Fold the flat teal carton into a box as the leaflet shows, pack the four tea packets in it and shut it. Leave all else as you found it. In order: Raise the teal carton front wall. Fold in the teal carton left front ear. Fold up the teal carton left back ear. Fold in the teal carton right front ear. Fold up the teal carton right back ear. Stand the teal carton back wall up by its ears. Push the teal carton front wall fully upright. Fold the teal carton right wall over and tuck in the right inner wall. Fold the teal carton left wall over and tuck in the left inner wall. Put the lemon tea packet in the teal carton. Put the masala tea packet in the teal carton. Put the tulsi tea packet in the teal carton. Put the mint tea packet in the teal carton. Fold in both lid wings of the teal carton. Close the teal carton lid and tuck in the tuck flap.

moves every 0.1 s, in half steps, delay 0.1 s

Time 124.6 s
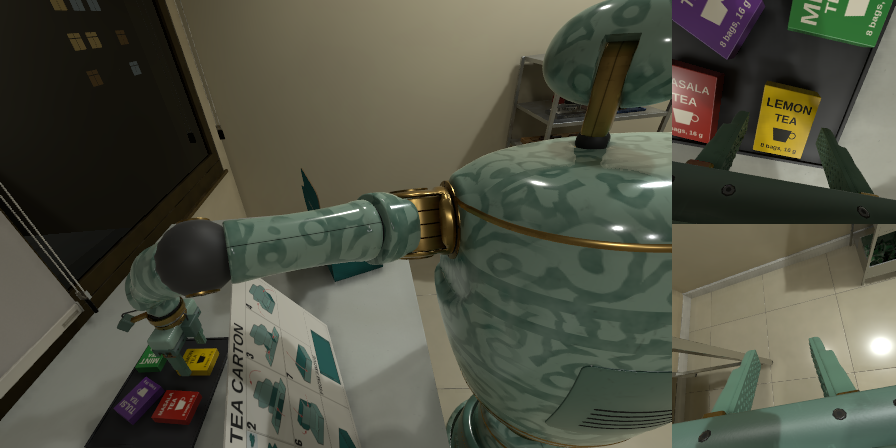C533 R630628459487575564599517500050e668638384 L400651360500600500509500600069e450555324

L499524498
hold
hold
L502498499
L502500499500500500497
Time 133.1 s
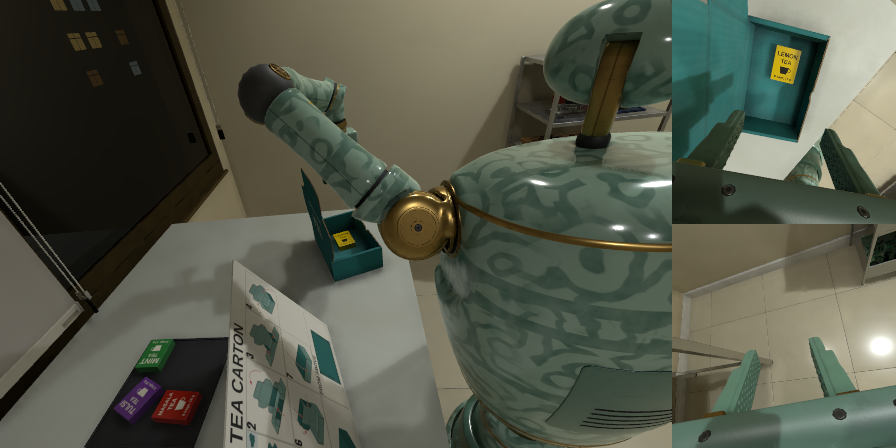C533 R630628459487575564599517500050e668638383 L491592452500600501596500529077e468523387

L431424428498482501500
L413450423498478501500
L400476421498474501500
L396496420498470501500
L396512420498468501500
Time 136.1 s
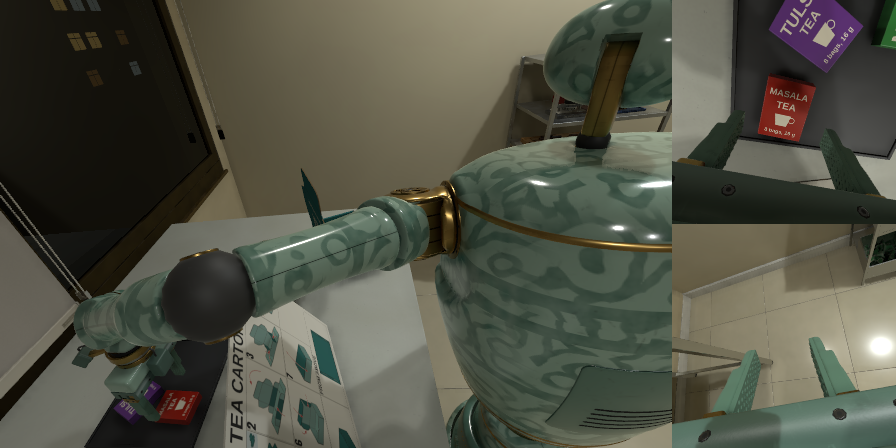C533 R630628459487575564599517500050e668638384 L399642335500600500514500599077e459556308

hold
L498522501500500500492
L496548501
L496562501
L498558501
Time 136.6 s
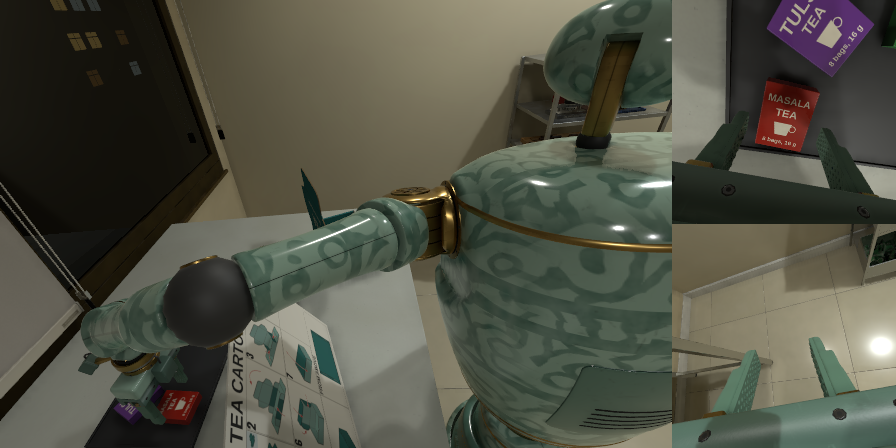C533 R630628459487575564599517500050e668638384 L398649335500600500514500599069e457559309

L500534500
L500510500
L501500498
hold
hold
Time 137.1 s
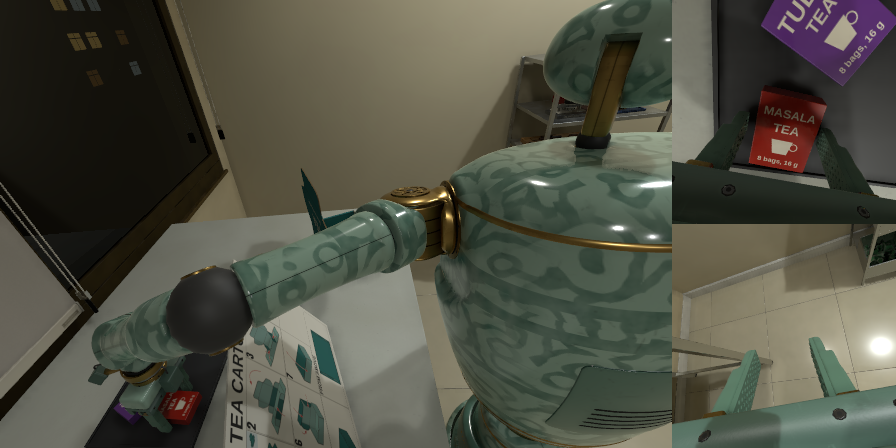C533 R630628459487575564599517500050e668638384 L398655335500600500514500599069e456563310

hold
L500498500500500500497
hold
L500500500500500500497
L500500500
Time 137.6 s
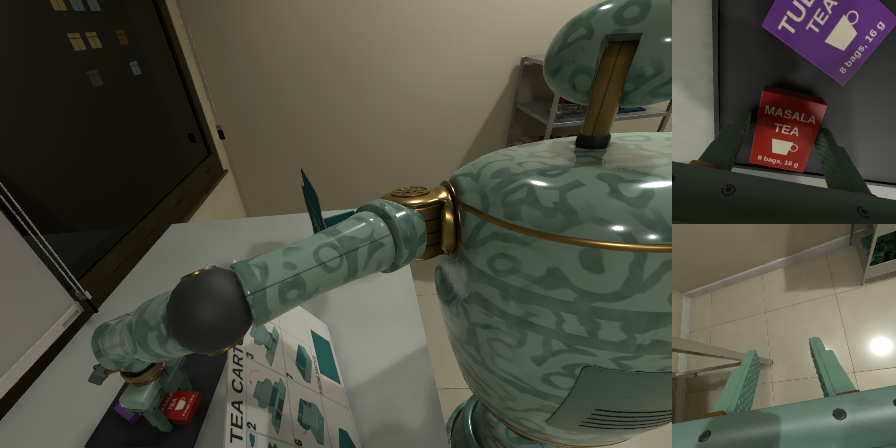C533 R630628459487575564599517500050e668638384 L398655335500600500514500599063e456563310

L500500500500500500497
hold
L500498500500500500497
hold
L500500500500500500497
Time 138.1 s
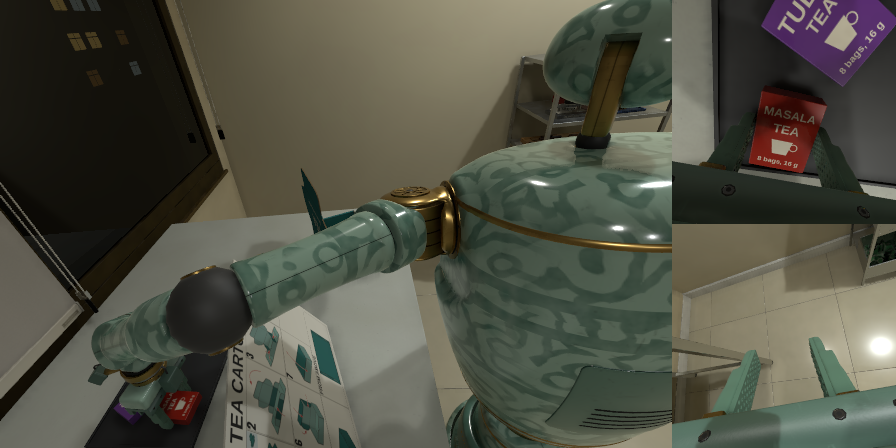C533 R630628459487575564599517500050e668638384 L398655335500600500514500599057e456563310

hold
L502500499500500500497
hold
L500472500
L499424502e517464487
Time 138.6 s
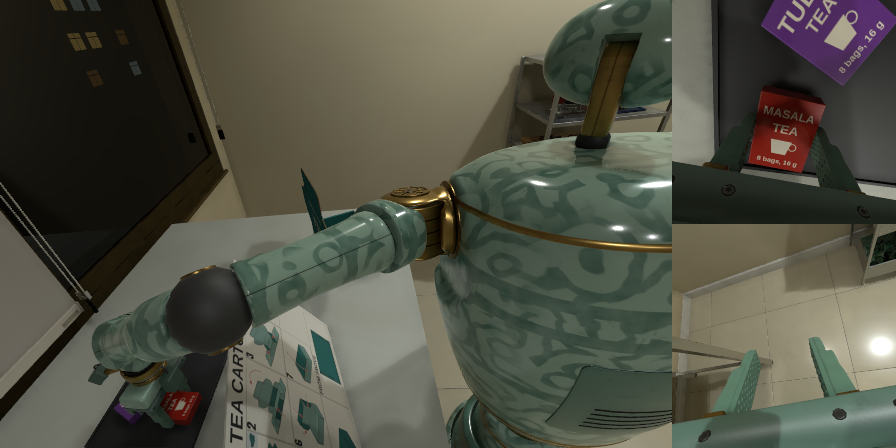C533 R630628459487575564599517500050e668638384 L398655335500600500514500599054e456563310

L503390516e520444490
L504384536
L508396562502500499500
L513408582
L520418592500502500500
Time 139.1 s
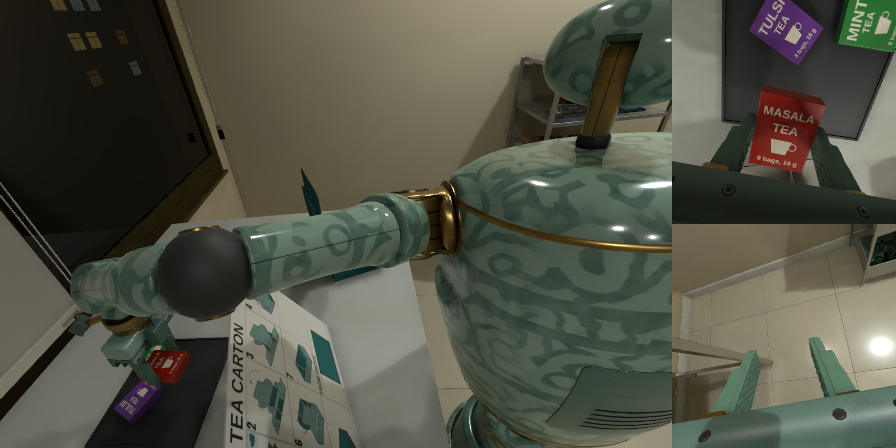C533 R630628459487575565599517500050e668639384 L399628344500600500514500599054e459550310

L528424598500506500500
L537430600500510500500e496468528
L543434598500516500500e496474528
L549438596500522500500e496474530
L555440595499526498500e495474533
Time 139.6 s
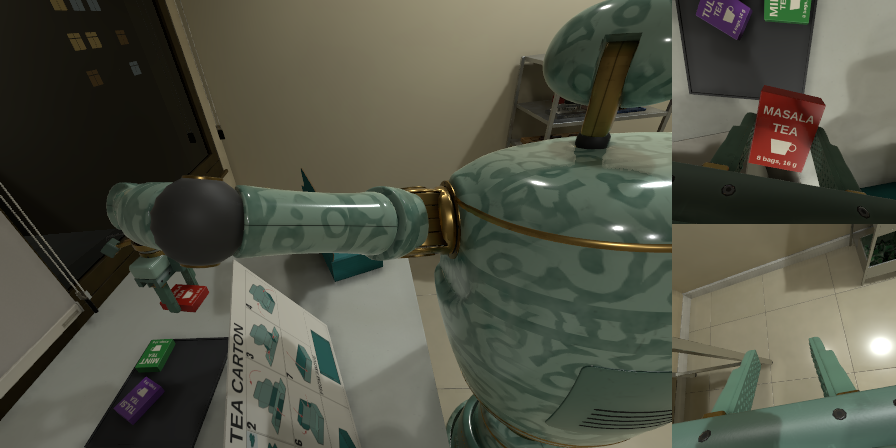C533 R630628459487575564599517500050e668638384 L408609369499600499523501597054e459539318

L560442593500528500500
L564446592500530500500
L570450590500532500500
L574452589500534500500
L579452585500536500500
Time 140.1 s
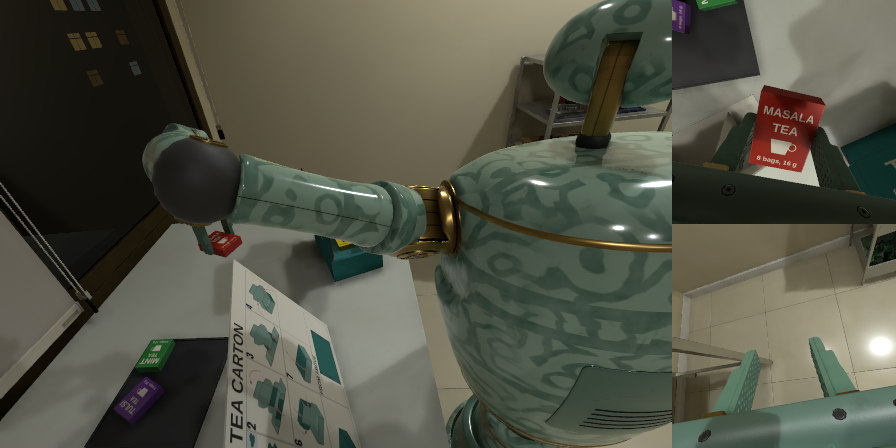C533 R630628459487575564599517500050e668638383 L425595392498600498548503588054e458532327

L582454582500536500500
L585458579500536500500
L589462576500536500500
L593464575500536500500
L596466572500536500500
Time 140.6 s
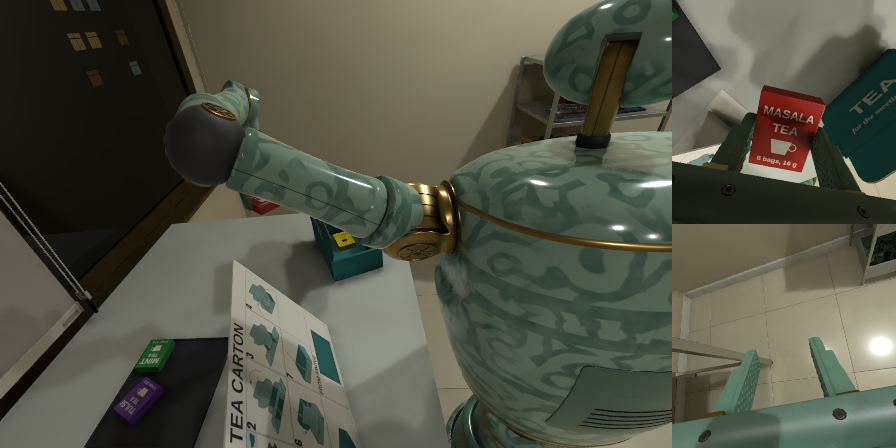C533 R630628459487575564599517500050e668638383 L448584413496600498573504568054e457527340

L602470570499534498500
L603476568499532498500
L606484565500530500500
L610494562500530500500
L608512556500526500500
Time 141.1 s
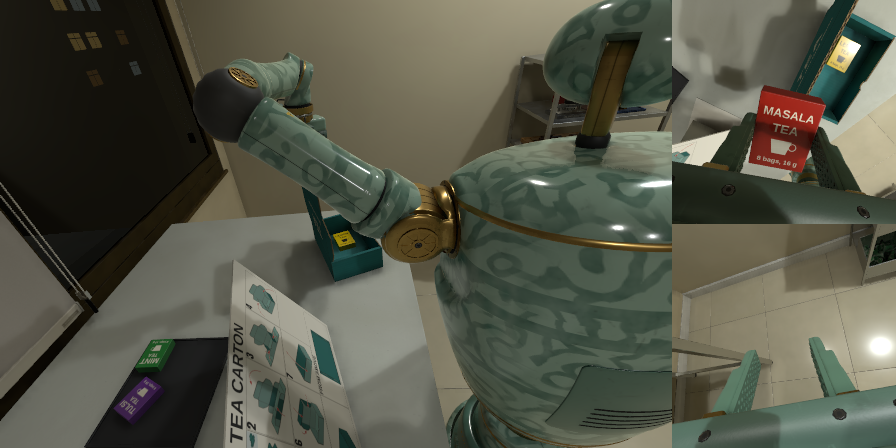C533 R630628459487575564599517500050e668638383 L474578430494600497590506544054e461521359

L602534552501522498500
L587564541501518498500
L562592528501512498500
L536612517
L513620509e480548547
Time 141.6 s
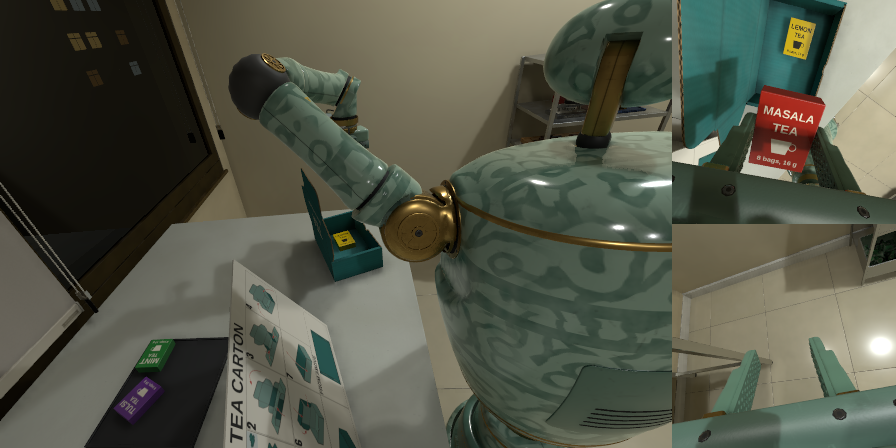C533 R630628459487575564599517500050e668638383 L496593441493600497596507529054e467519379

L497624503
L487624498
L482624495
L480622495
L484596496
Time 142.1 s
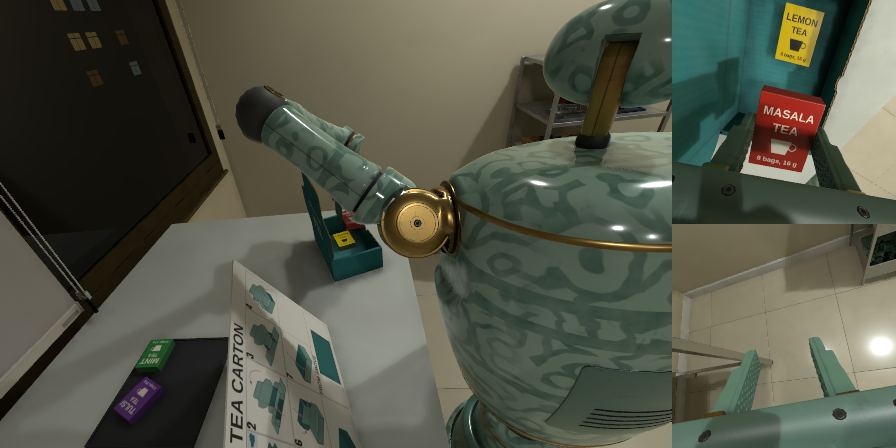C533 R630628459487575564599517500050e668638384 L495625441494600498596506529054e463532390

L491550496
hold
hold
hold
hold
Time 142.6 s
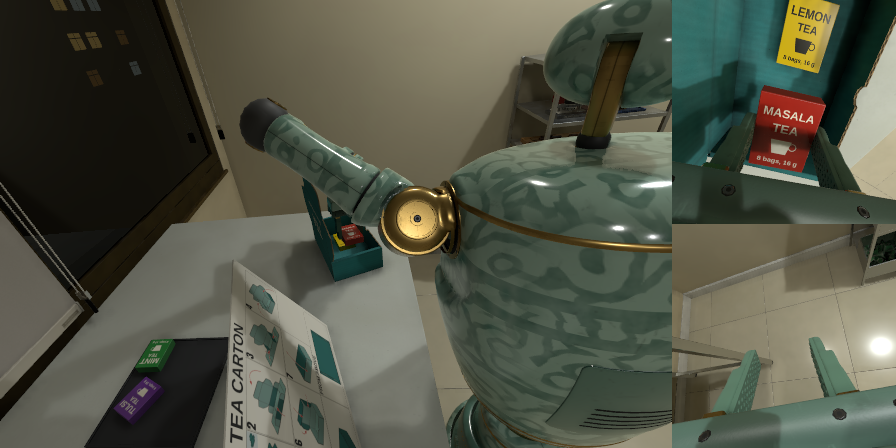C533 R630628459487575564599517500050e668638384 L493635440494600498596506529054e462537394

L501532502
L502564501
L502580501
L501574502
L499558498
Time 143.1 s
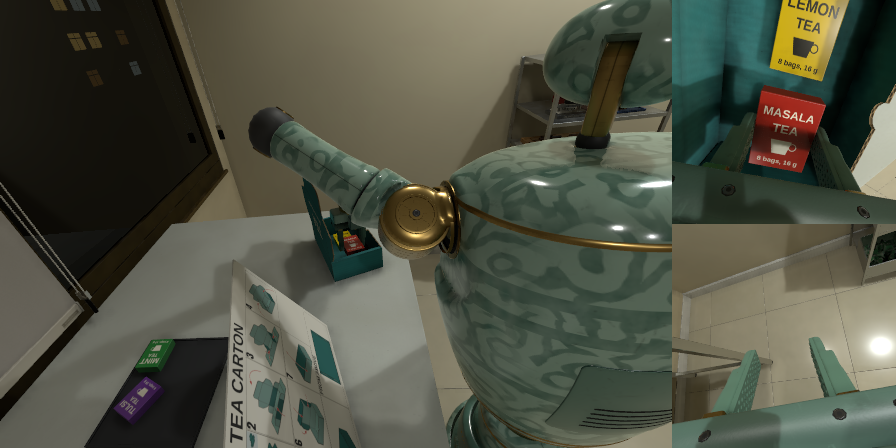C533 R630628459487575564599517500050e668638384 L494648441494600498595506529054e464542400

L499538498
L501518498
hold
L500498500500502500500
hold
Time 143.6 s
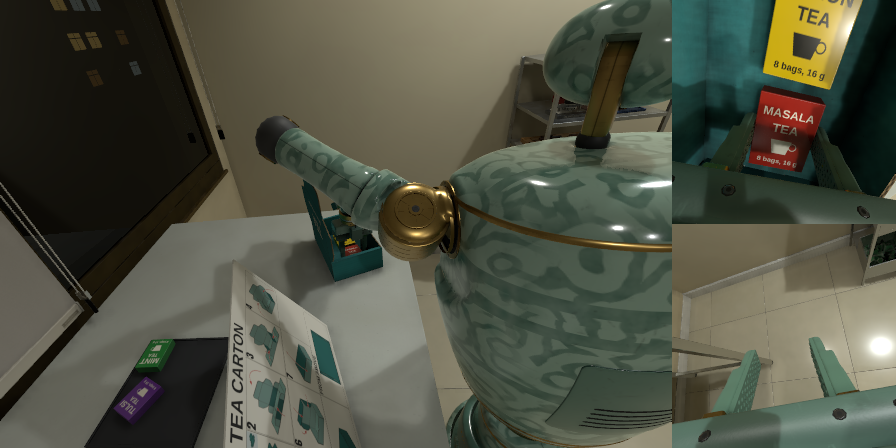C533 R630628459487575564599517500050e668638384 L494655441494600498595506529054e465547404

hold
L500500500500500500523
hold
hold
hold
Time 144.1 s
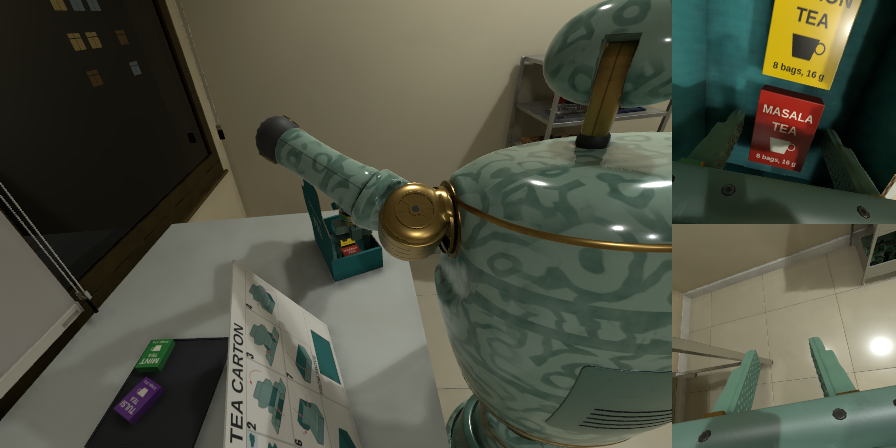C533 R630628459487575564599517500050e668638384 L494655441494600498596506528077e465548404

L500490500
L500444500e490474474
L502394499e486448450
L505368496
L507364494
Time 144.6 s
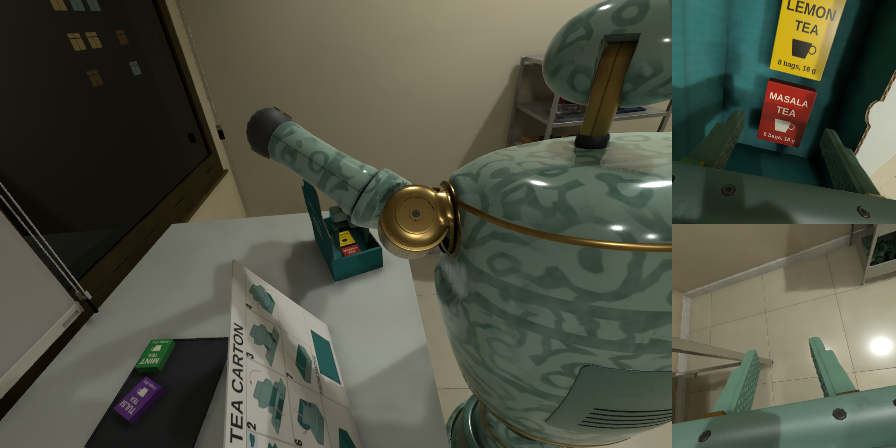C533 R630628460487575564599517500050e668639384 L494644441494600498596506528077e463542399

L509366487
L510368483
L508368477
L504368472
L494368466e504460428
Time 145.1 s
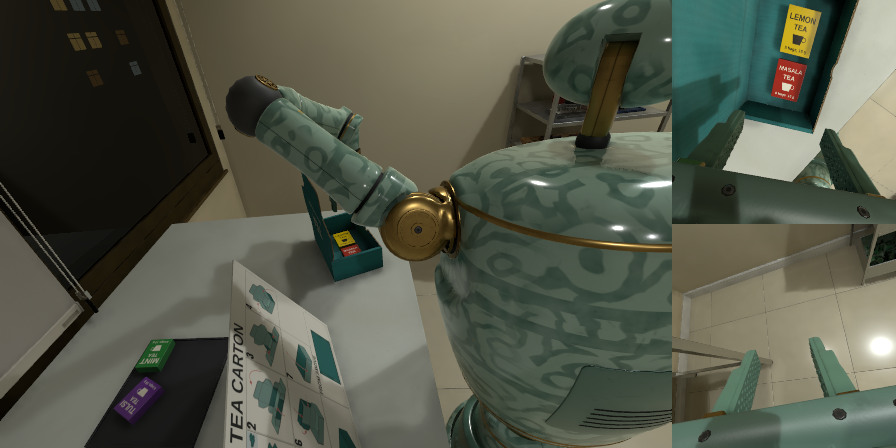C533 R630628459487575564599517500050e668638384 L496606437494600499596506528077e463526383

L480374460498502501500
L453396447494506500500
L426420438492512500500
L402458435490516501500
L387490433487520500500
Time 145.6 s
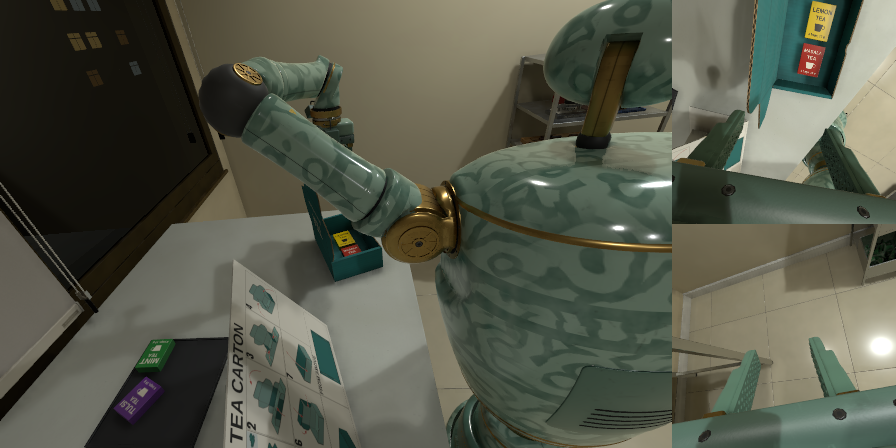C533 R630628459487575564599517500050e668638384 L484580425494600497597506522077e462520362

L380514433485522500500
L381526435486524502500
L385536433486524502500
L386540431485526500500
L386544431485526500500
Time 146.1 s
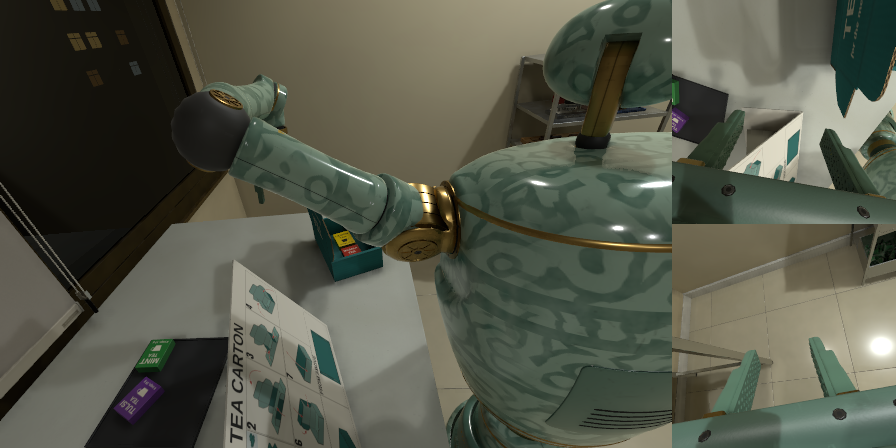C533 R630628459487575564599517500050e668638384 L454585409494599487600507501077e458525345

L386544431486528502500
L390546428484528503500
L393548425484528503500
L395550424486526502500
L397552424486526502500
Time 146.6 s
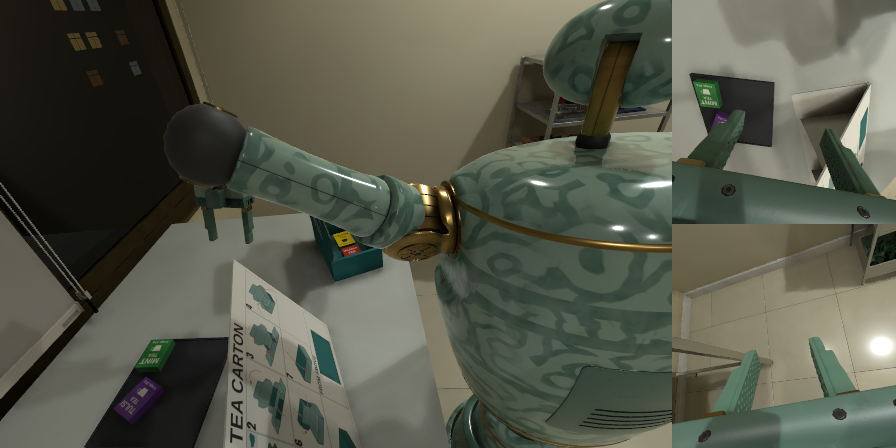C533 R630628459487575564599517500050e668638384 L426598391489597477597505476077e458527339

L398552421485524500500
L401554418488522501500
L405556415490520501500e480536489
L408558414490518501500
L414560412492516502500
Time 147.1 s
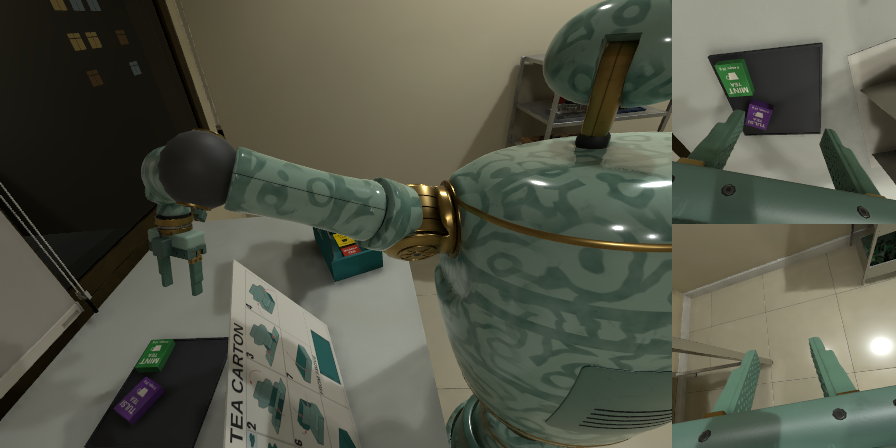C533 R630628459487575564599517500050e668638384 L400612371485594470590501457077e454533337

L418564411494512502500
L426568409
L435576411
L447590418
L459594431
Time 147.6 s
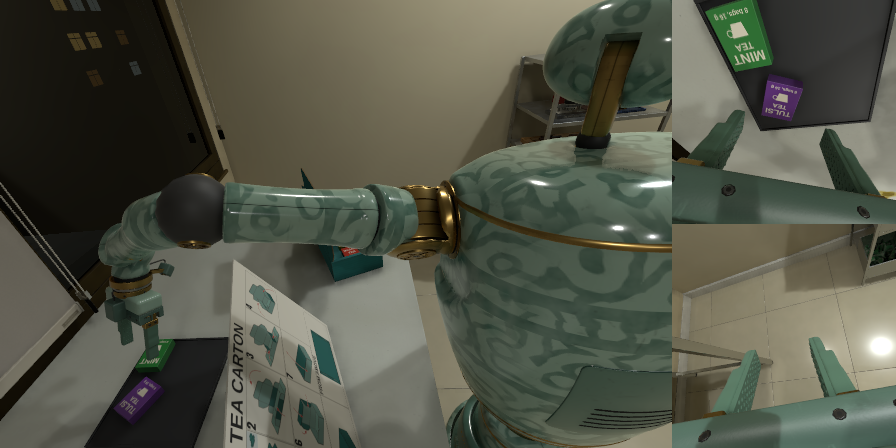C533 R630628459487575564599517500050e668638383 L381631349483593468588499452077e449546336

L476562459
L491524484
L501502496499500502500
hold
hold
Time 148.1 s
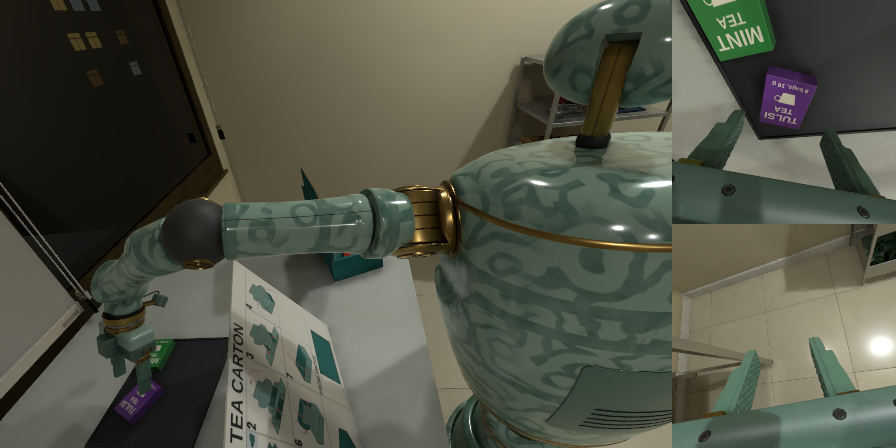C533 R630628459487575564599517500050e668638383 L377642342482593468587500451077e446555337

L494524495500500500492
L493548490
L495560489e490544509
L495554489
L496534495
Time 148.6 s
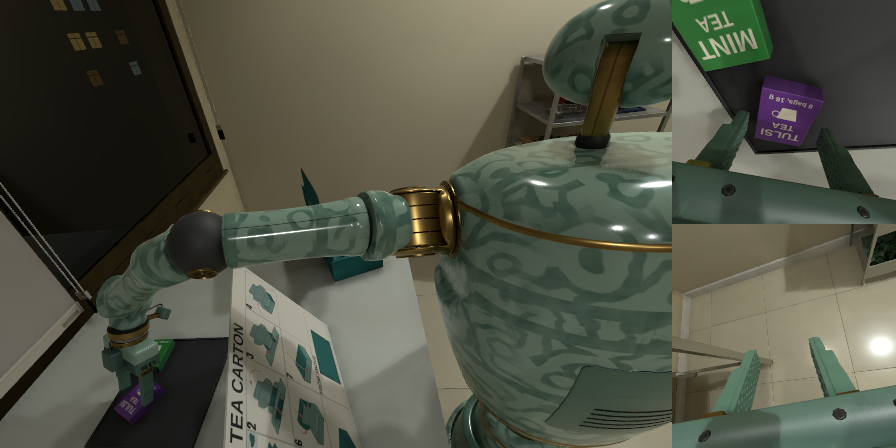C533 R630628459487575564599517500050e668638383 L376651340482593468588500452069e444561339

L499512498
hold
hold
L499498498500500500497
hold
